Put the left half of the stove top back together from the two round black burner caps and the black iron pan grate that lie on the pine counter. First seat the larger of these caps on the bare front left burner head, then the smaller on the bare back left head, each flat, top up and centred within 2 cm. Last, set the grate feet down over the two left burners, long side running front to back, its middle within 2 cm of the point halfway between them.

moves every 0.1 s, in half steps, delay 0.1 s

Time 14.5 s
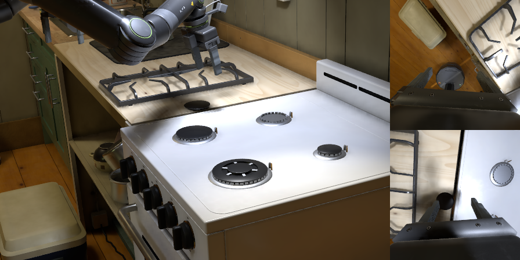C521 R502626692517598512557500418085e458586620 L392614751500600500592500461110e340582704

R459470522498492504500
R473480515498494504500
R484488509
R490492503
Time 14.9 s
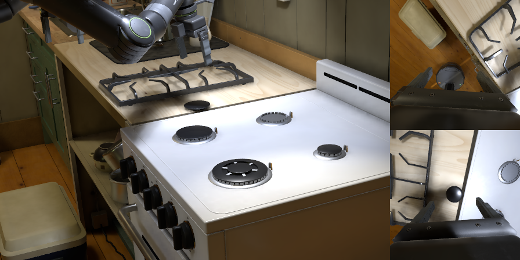C521 R494621697514598511562500421102e457586626 L392614751500600500592500461110e341582704

hold
hold
hold
R496502498 L496502498
R497514500e498516510 L496514498e501510507
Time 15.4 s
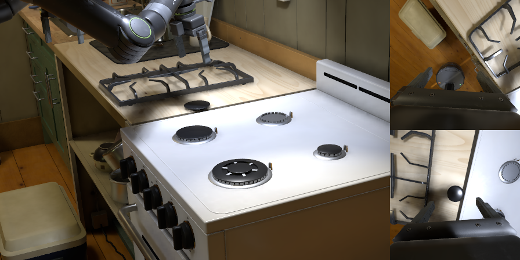C521 R494621697514598511562500421102e457587626 L392614751500600500592500461110e340582704

R497528500e501532510 L496530498e501528507
R497542500e499542508 L496544498e501538507
R499550498e495546507 L497550500e501538504
R497546497e495544507 L496546498e501536504
